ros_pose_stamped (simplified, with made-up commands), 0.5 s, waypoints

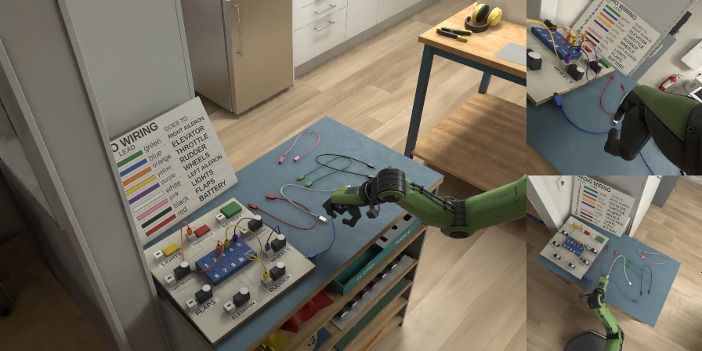R 543 -344 939, 8 -6 -100, 77 -63 9, 8, tips 18 31 106, 18 64 108, 6 43 74, -10 40 66. Base. Camera 764 593 1941, -1 -75 -66, -100 5 -4
pose: {position: {x: 0.5433, y: -0.3442, z: 0.9390}, orientation: {x: 0.902, y: 0.429, z: 0.023, w: 0.042}}
gripper: {position: 0.0080}
thumb: {thumb_x: 0.0176, thumb_y: 0.0306, thumb_z: 0.1065}
index: {index_x: 0.0177, index_y: 0.0640, index_z: 0.1082}
middle: {middle_x: 0.0059, middle_y: 0.0432, middle_z: 0.0742}
ring: {ring_x: -0.0099, ring_y: 0.0400, ring_z: 0.0662}
base: {forward: 0.0000, left: 0.0000, turn_left: 0.000}

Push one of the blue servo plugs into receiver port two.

pose: {position: {x: 0.6126, y: -0.2761, z: 0.9214}, orientation: {x: 0.934, y: 0.288, z: 0.190, w: -0.090}}
gripper: {position: 0.0079}
thumb: {thumb_x: 0.0176, thumb_y: 0.0303, thumb_z: 0.1067}
index: {index_x: 0.0177, index_y: 0.0636, index_z: 0.1083}
middle: {middle_x: 0.0058, middle_y: 0.0432, middle_z: 0.0744}
ring: {ring_x: -0.0099, ring_y: 0.0403, ring_z: 0.0658}
base: {forward: 0.0000, left: 0.0000, turn_left: 0.001}
